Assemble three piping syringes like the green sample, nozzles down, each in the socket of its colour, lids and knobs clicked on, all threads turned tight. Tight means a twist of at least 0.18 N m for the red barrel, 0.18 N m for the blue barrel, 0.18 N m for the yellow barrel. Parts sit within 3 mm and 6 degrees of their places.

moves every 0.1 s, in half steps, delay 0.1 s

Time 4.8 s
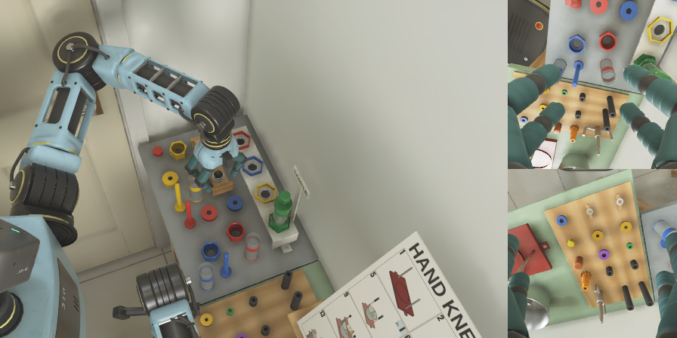C559 R473758317500600500492500600112t519434631i519566631m481566631r481434631e494712244 L491751396500600501576500565050t519533631i519467631m481467631r481533631e424706431

L508594486498396499500e512522502
L508606488498408499500e515522500
L505604489500432500500e512518502
L500592492501456498500e513520500
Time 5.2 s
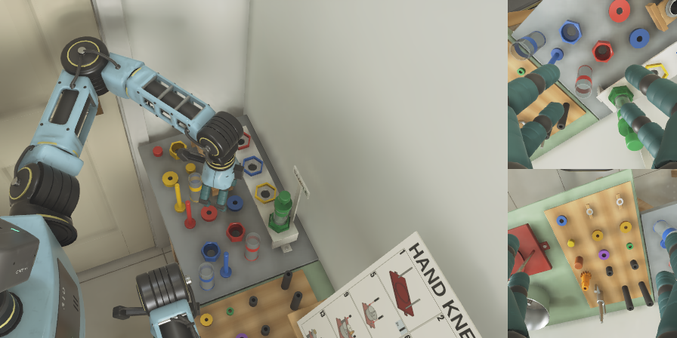C559 R473758317500600500492500600112t519434631i519566631m481566631r481434631e494712244 L493768393499600500525500597051t519533631i519467631m481467631r481534631e427709432

L499570496501478498500e508518500
L499548498499490498500e504516501
L499526498
L499510498
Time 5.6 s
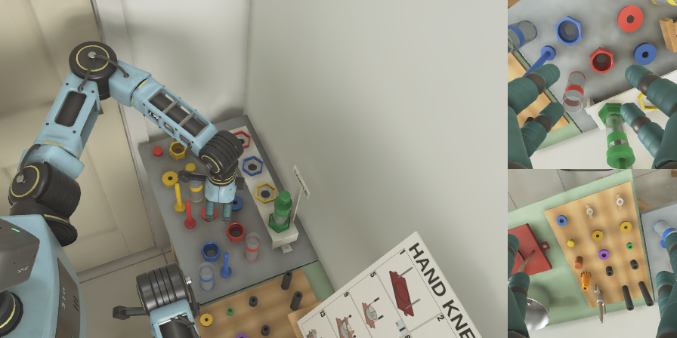C559 R473758317500600500492500600112t519434631i519566631m481566631r481434631e494712244 L493780393500600500510500599051t519533631i519467631m481467631r481534631e428712432

hold
hold
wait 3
L495498496
hold
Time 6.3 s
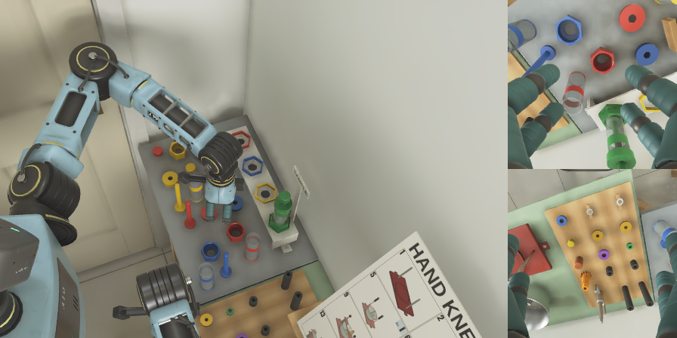C559 R473758317500600500492500600112t519434631i519566631m481566631r481434631e494712244 L493781393500600500510500599051t519533631i519467631m481467631r481534631e428713432

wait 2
L499498498
hold
L501500498502502501500
L513510504502514501500
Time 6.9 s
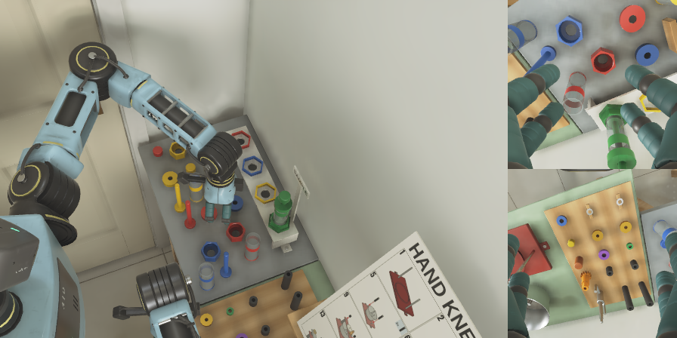C559 R473758317500600500492500600112t519434631i519566631m481566631r481434631e494712244 L493780393500600500510500599051t519533631i519467631m481467631r481534631e428713432

L530528511500528500500
L539560516500538500500
L538590518500540500500
L529610513501532498500
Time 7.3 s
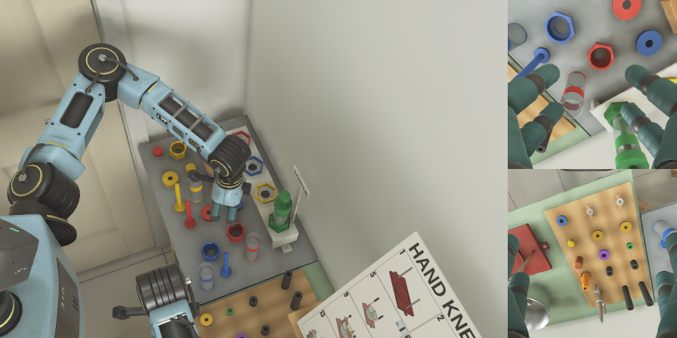C559 R473758317500600500492500600112t519434631i519566631m481566631r481434631e494712244 L498787395499600500527500596051t519533631i519467631m481467631r481534631e432713431

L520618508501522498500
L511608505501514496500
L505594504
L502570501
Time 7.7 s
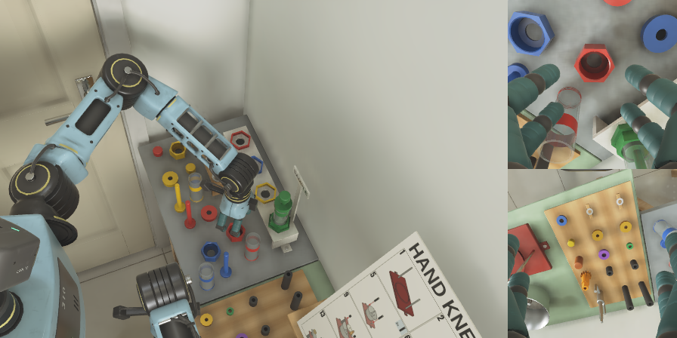C559 R473758317500600500492500600112t519434631i519566631m481566631r481434631e494712244 L502807397499600500539500592051t519533631i519466631m481467631r481534631e441716428

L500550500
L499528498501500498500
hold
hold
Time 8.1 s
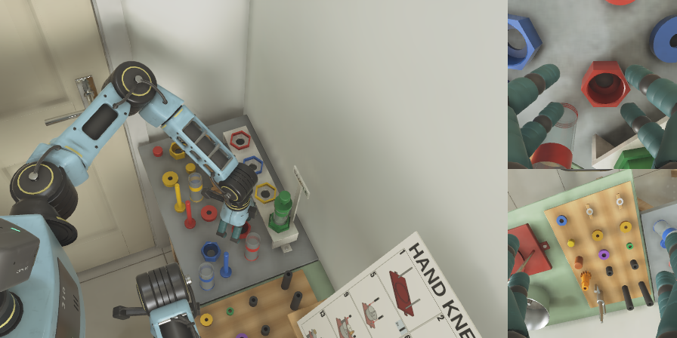C559 R473758317500600500492500600112t519434631i519566631m481566631r481434631e494712244 L503816397500600500540500592051t519533631i519466631m481467631r481534631e445719426

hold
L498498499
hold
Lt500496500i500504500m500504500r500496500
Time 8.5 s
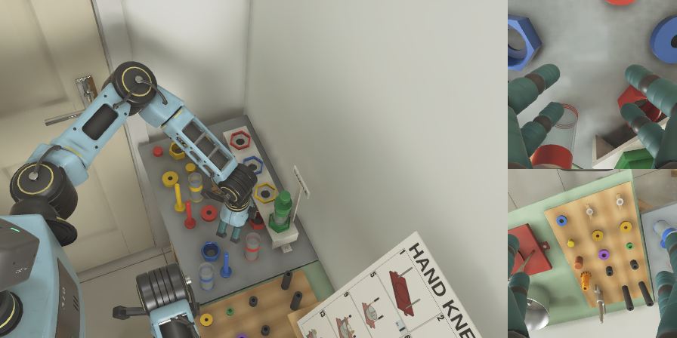C559 R473758317500600500492500600112t519434631i519566631m481566631r481434631e494712244 L503816397500600500540500592051t519533631i519466631m481467631r481534631e445719426

L499500502500508500500t500493500i500507500m500507500r500493500
L498500506500516500500t500488498i500517497m500517497r500483497e493514502
L499500510500522500500t500495500i500505500m500505500r500495500
L498502512500524500500t500496500i500504500m500504500r500496500
L500504508500518500500t500491498i500512497m500512497r500488497
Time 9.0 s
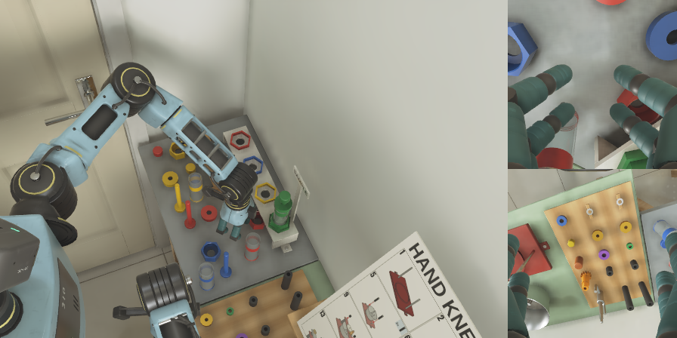C559 R473758317500600500492500600112t519434631i519566631m481566631r481434631e494712244 L503816398500600500547500588030t519524630i519478630m481478630r481522630e444721427

L499506504t500498500i500501500m500501500r500499500
L498508499t500493498i500510497m500510497r500490497
L498512499t500503501i500495502m500495502r500505502
L496516499t500503501
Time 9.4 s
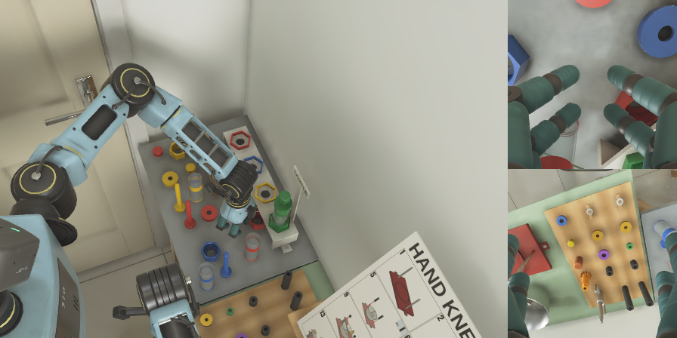C559 R473758317500600500492500600112t519434631i519566631m481566631r481434631e494712244 L503817399500600500554500584021t519519630i519482629m481482629r481518629e444721427

L496520499
L497520497
L499518498
L497512497
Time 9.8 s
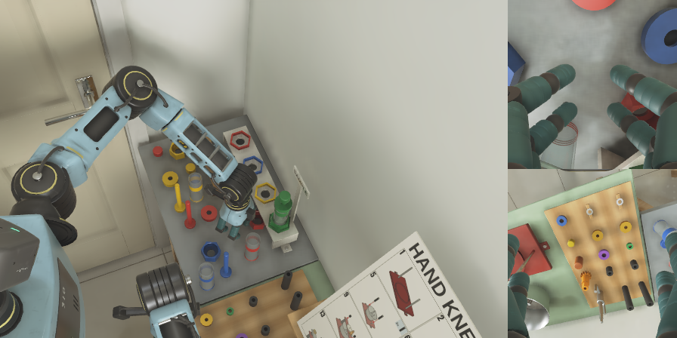C559 R473758317500600500492500600112t519434631i519566631m481566631r481434631e494712244 L503821399499600500554500584027t519522631i519479631m481479631r481522631e445723426

L495506496
L487500494
L480498492
L471498491
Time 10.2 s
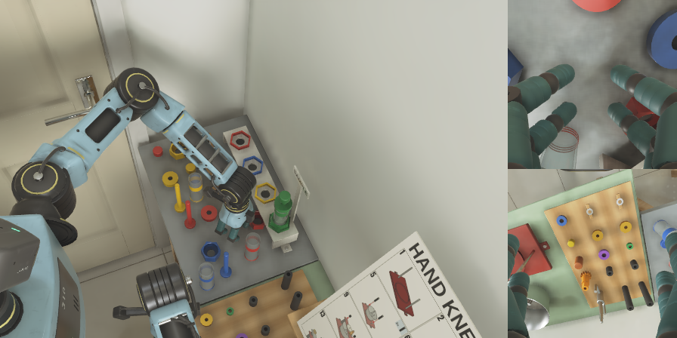C559 R473758317500600500492500600112t519434631i519566631m481566631r481434631e494712244 L502823399500600500554500584027t519522631i519478631m481478631r481522631e445723426

L470498489
L472498489
L474498490
L480500492
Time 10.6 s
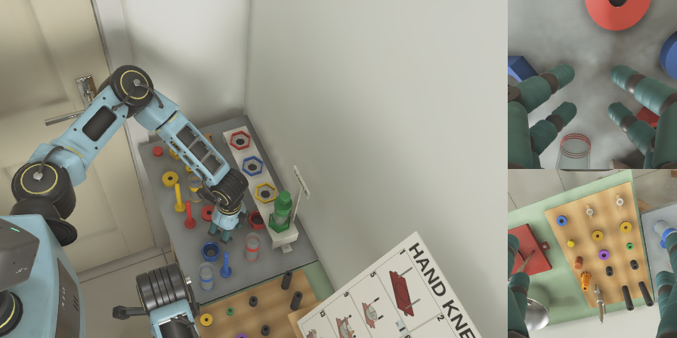C559 R473758317500600500492500600112t519434631i519566631m481566631r481434631e494712244 L497823397500600500554500584027t519522631i519478631m481478631r481522631e442723427

L487500496
hold
hold
L502496499
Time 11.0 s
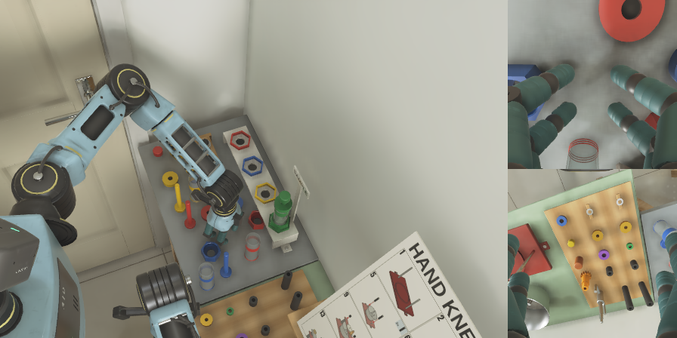C559 R473758317500600500492500600112t519434631i519566631m481566631r481434631e494712244 L495823397500600500554500584027t519522631i519478631m481478631r481522631e441723428

L508492500
L508486500
L504478501
L502472501
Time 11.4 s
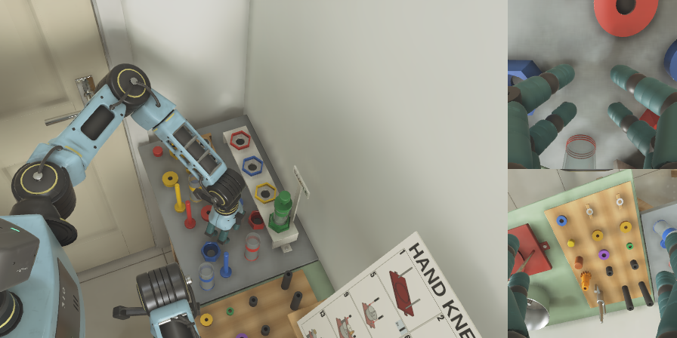C559 R473758317500600500492500600112t519434631i519566631m481566631r481434631e494712244 L496821397500600500554500584027t519522631i519478631m481478631r481522631e441723428

L501468498
L499474498
hold
hold
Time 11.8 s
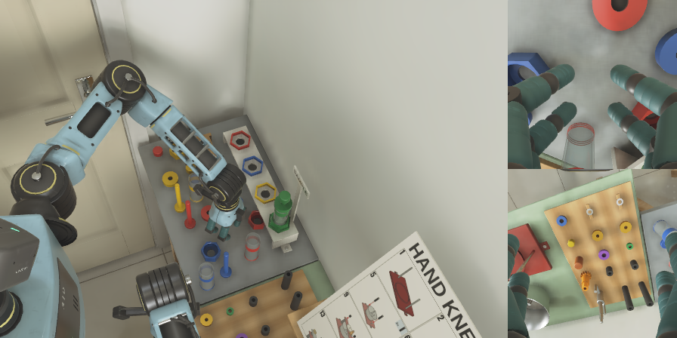C559 R473758317500600500492500600112t519434631i519566631m481566631r481434631e494712244 L496817397500600500554500584027t519522631i519478631m481478631r481522631e439721429

hold
L501496502503488497500
L507494506506472493500
L512490510511454491500
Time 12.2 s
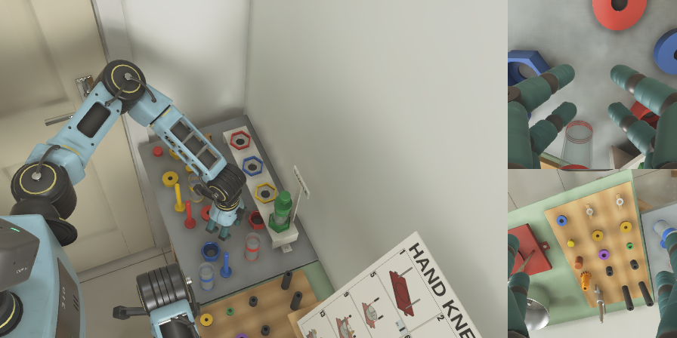C559 R473758317500600500492500600112t519434631i519566631m481566631r481434631e494712244 L497816398501600501550499586028t519522631i519478631m481478631r481522631e439721429

L519490514514438488500e514492496
L525490520517426486500e521494492
L530492524519418485500
L534494527519418485500
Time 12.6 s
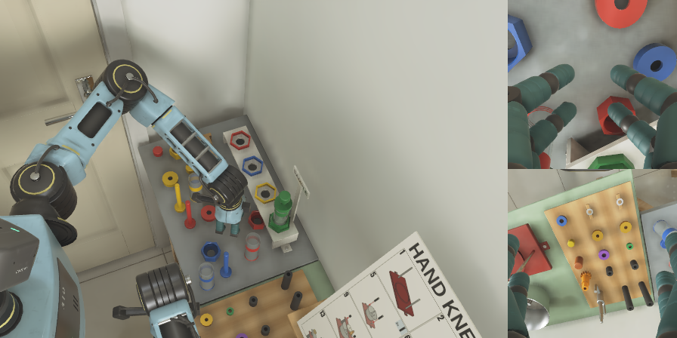C559 R473758317500600500492500600112t519434631i519566631m481566631r481434631e494712244 L501815401506599511514489598028t519522631i519478631m481478631r481522631e440721428

L532498526517426484500
L527502523515440486500
L520504516512454489500
L514502510508470494500
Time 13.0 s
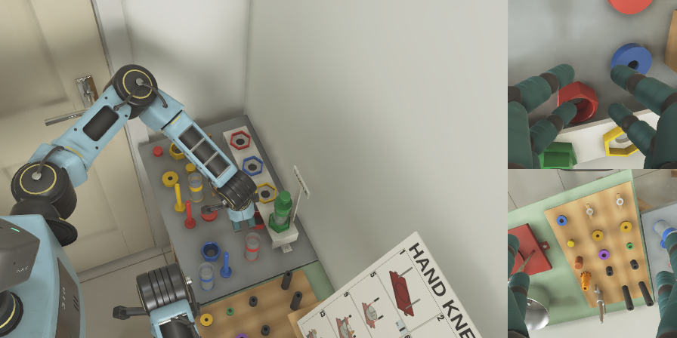C559 R473758317500600500492500600112t519434631i519566631m481566631r481434631e494712244 L506815406506597523471479593028t519522631i519478631m481478631r481522631e445722426

L508500507506484495500
L503500503
hold
L499498498500500500500
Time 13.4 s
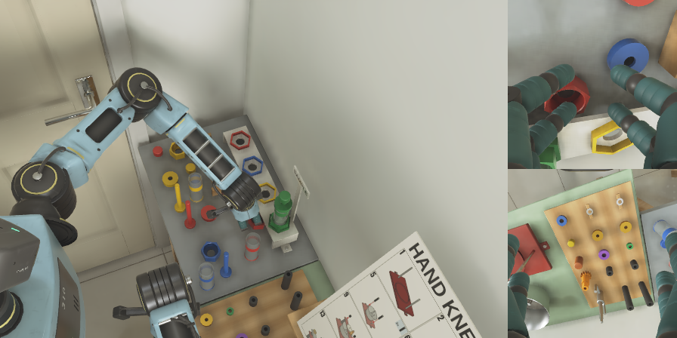C559 R473758317500600500492500600112t519434631i519566631m481566631r481434631e494712244 L508815407506596527461477589028t519522631i519478631m481478631r481522631e447722425

hold
L499498498
L498500499
L499504498502500501500
L499510498506500502500
L501516498
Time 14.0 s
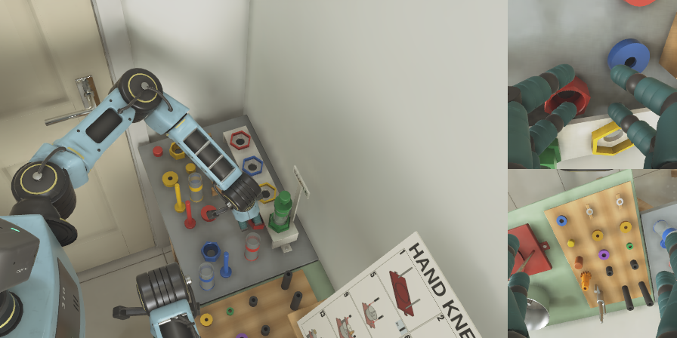C559 R473758317500600500492500600112t519434631i519566631m481566631r481434631e494712244 L508816407506596527461477589028t519522631i519478631m481478631r481522631e448722425

L502518501
L502520501
L500520500
L499516498
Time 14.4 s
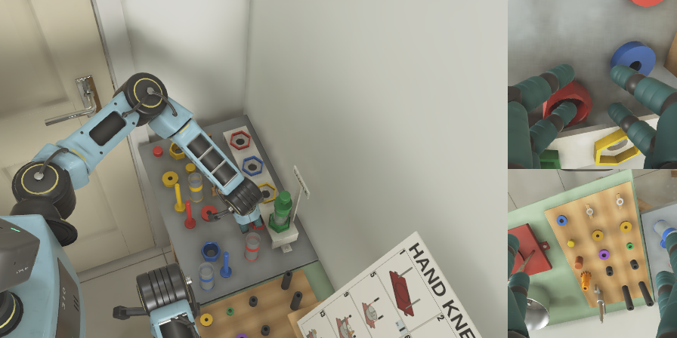C559 R473758317500600500492500600112t519434631i519566631m481566631r481434631e494712244 L508820408505596529461475589028t519522631i519478631m481478631r481522631e450724423

L499512498
L495506496
L489502495
L482500490
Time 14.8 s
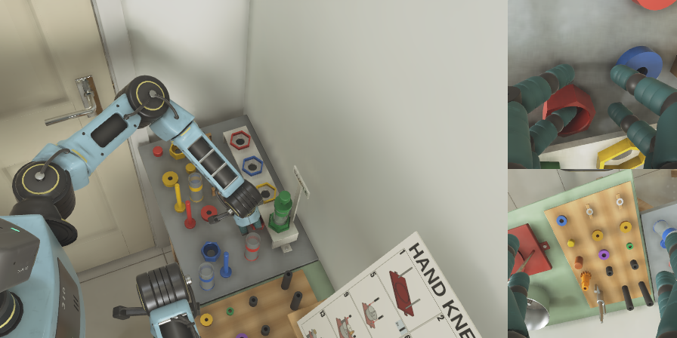C559 R473758317500600500492500600112t519434631i519566631m481566631r481434631e494712244 L508822407505596529461475589028t519522631i519478631m481478631r481522631e451725423

L475498486
L468498482
L462498480
L459498477
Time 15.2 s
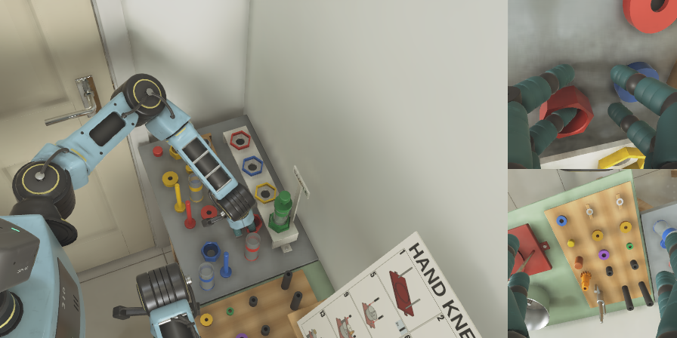C559 R473758317500600500492500600112t519434631i519566631m481566631r481434631e494712244 L504822405505595529461475589028t519522631i519478631m481478631r481522631e449725424

L459498477
L462498480
L466498481
L475500486
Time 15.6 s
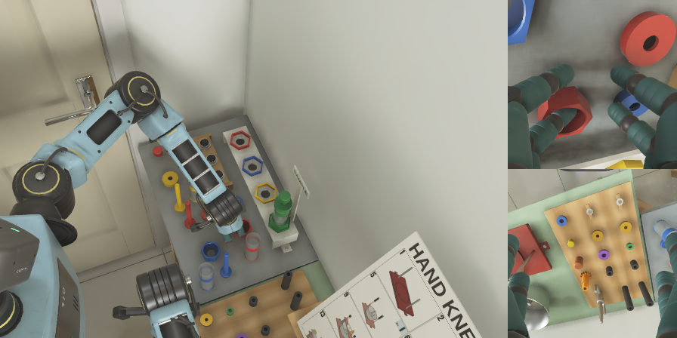C559 R473758317500600500492500600112t519434631i519566631m481566631r481434631e494712244 L497822402505595529461475589028t519522631i519478631m481478631r481522631e446725425

L482500490
hold
L495498496
L502496499
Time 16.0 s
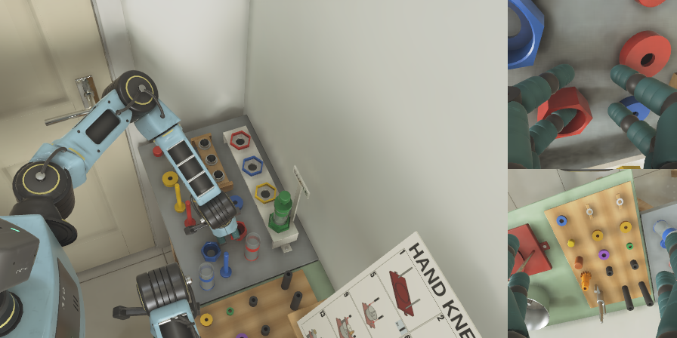C559 R473758317500600500492500600112t519434631i519566631m481566631r481434631e494712244 L495822400505595529461475589028t519522631i519478631m481478631r481522631e445725426

L508492502
L508484502
L504476501
L502468501
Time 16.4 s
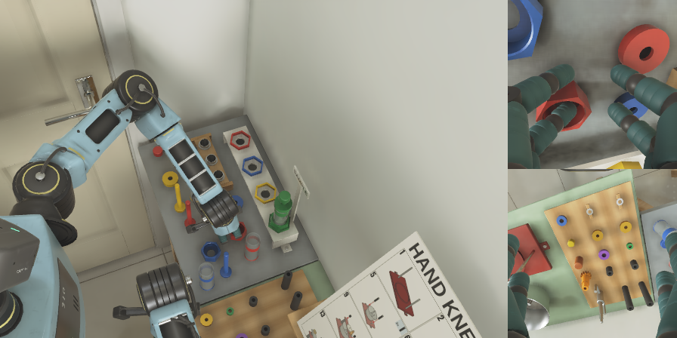C559 R473758317500600500492500600112t519434631i519566631m481566631r481434631e494712244 L496821401505596529461475589028t519522631i519478631m481478631r481522631e445725426

L500466500
L499476498
L499486498
hold
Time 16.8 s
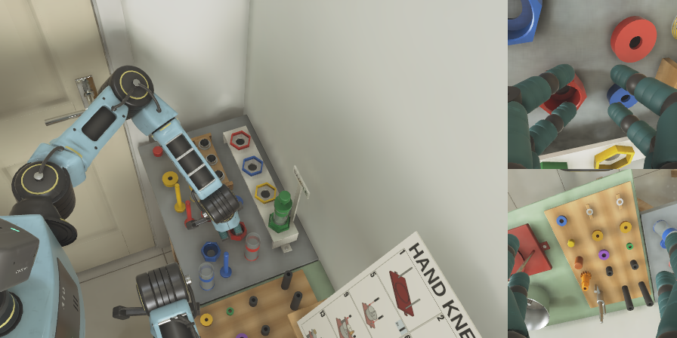C559 R473758317500600500492500600112t519434631i519566631m481566631r481434631e494712244 L496816401505596529461475589028t519522631i519478631m481478631r481522631e443723427

hold
hold
L501498496498512501500t500512500i500488500m500488500r500512500
L506496495494526505500
L512494493489546509500
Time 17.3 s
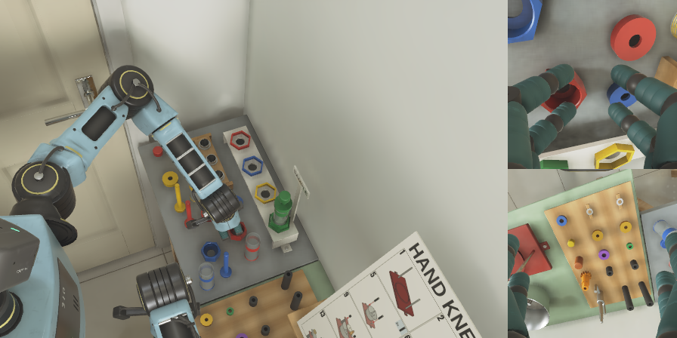C559 R473758317500600500492500600112t519434631i519566631m481566631r481434631e494712244 L496815401505596529463475590032t519524631i519476631m481476631r481524631e443723427

L517494493486564512500r500504500
L522496490483580516500
L524498490480590517500
L524500490480592517500
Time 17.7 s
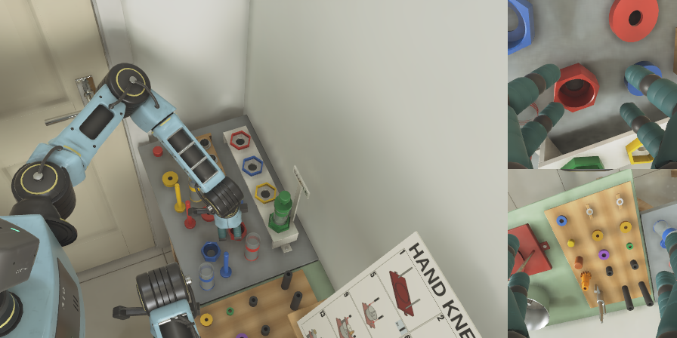C559 R473758317500600500492500600112t519434631i519566631m481566631r481434631e494712244 L499815400507598519498481598051t519533631i519467631m481467631r481533631e441722428

L519502493481586515500
L514502494484570512500
L510502495487554509500
L505502497492534506500
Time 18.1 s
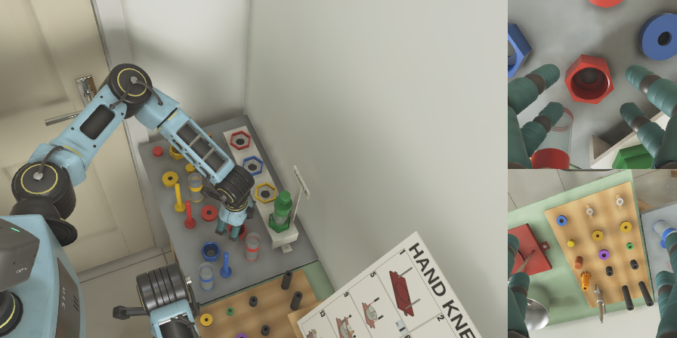C559 R473758317500600500492500600112t519434631i519566631m481566631r481434631e494712244 L503816398503600504548495588051t519534631i519466631m481466631r481533631e442722427

L501502498497520503500e512496495
L499500498
hold
hold
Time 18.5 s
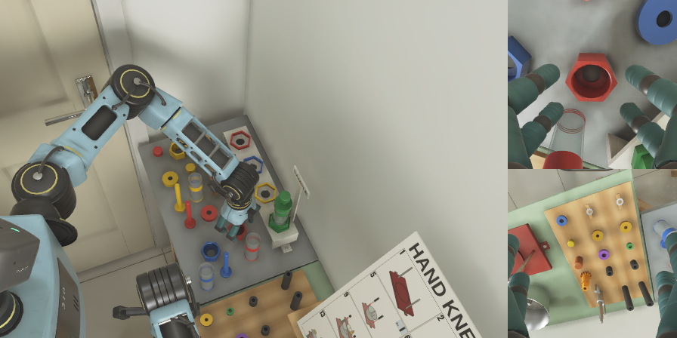C559 R473758317500600500492500600112t519434631i519566631m481566631r481434631e494712244 L504816398500600500562500579051t519534631i519466631m481466631r481533631e444722427

hold
L499512498t500495500i500505500m500505500r500495500
L499526498
L499530498t500495500i500505500m500505500r500495500
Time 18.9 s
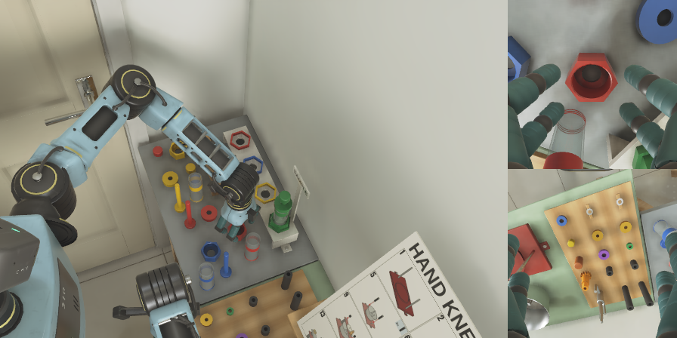C559 R473758317500600500492500600112t519434631i519566631m481566631r481434631e494712244 L504817398500600500562500579047t519531631i519468631m481468631r481531631e444722426

L499526498t500495500i500505500m500505500r500495500
L499516498t500495500i500505500m500505500r500495500
L496508499t500495500i500505500m500505500r500494500
L497502497t500495500i500505500m500505500r500494500
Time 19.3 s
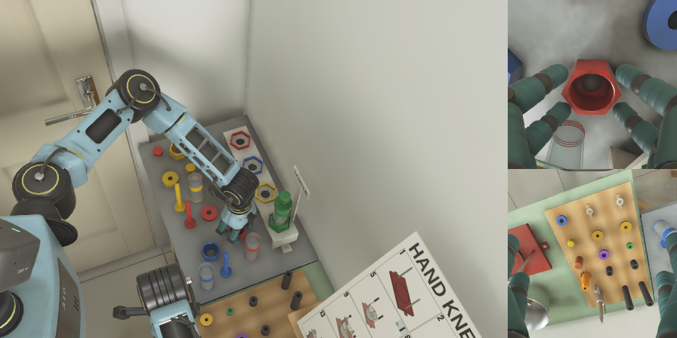C559 R473758317500600500492500600112t519434631i519566631m481566631r481434631e494712244 L504822398500600500562500579035t519525631i519474631m481474631r481526631e446724425

Lt500495500i500505500m500505500r500494500
Lt500495500i500505500m500505500r500494500
Lt500497499i500506498m500506498r500494498
Lt500490496i500517494m500517494r500483494
L498498499t500483493i500528488m500527488r500474488
L500488500t500482492i500529487m500529487r500471486
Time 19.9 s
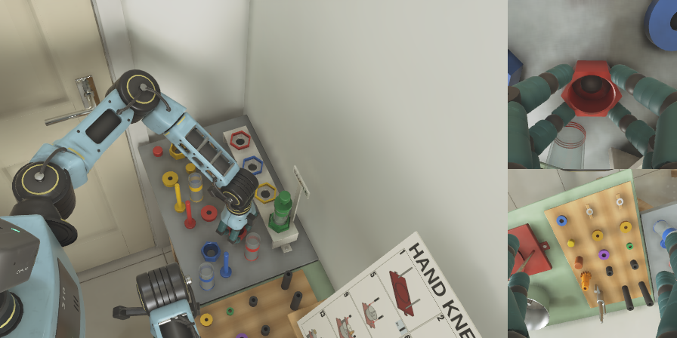C559 R473758317500600500492500600112t519434631i519566631m481566631r481434631e494712244 L504822398500600500562500579026t519520631i519478631m481478631r481520631e446724425

L499474504t500483493r500472487
L499458518500498500500
L498444541500494500500
L501440567500488500500
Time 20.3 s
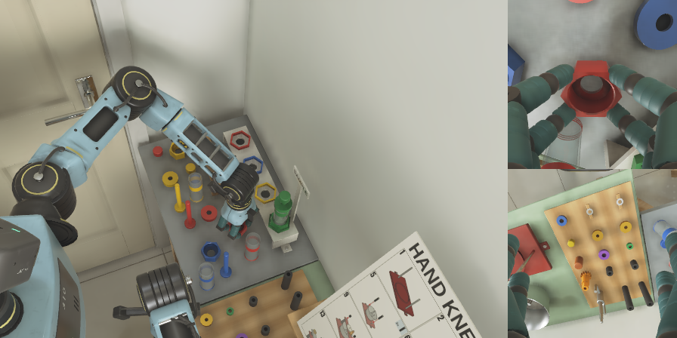C559 R473758317500600500492500600112t519434631i519566631m481566631r481434631e494712244 L504817400500600500561500579025t519519630i519478631m481479631r481519631e444723426

L500442590500482500500
L502450605500476500500
L501460613500470500500
L500468617502468501500
